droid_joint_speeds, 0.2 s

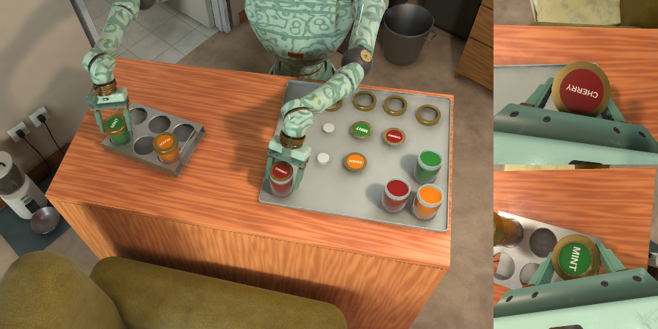R joints 123 48 -124 52 -79 71 -39, 688 -470 90, 41 12 -90, 27 -96 0, 74. L joints 92 2 -59 41 77 -88 -136, 761 71 54, 47 -13 -88, -26 -97 0, 78. Torso joints 236. Base. Camera 1493 250 1297, -51 -20 -84, -23 97 -9

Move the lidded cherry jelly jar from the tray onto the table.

[-0.04, 0.00, 0.01, 0.01, 0.01, -0.05, 0.03, 0.42, 0.00, -0.01, 0.00, -0.02, 0.00, 0.01, -0.01, 0.30, 0.000, 0.000, 0.000, 0.00]
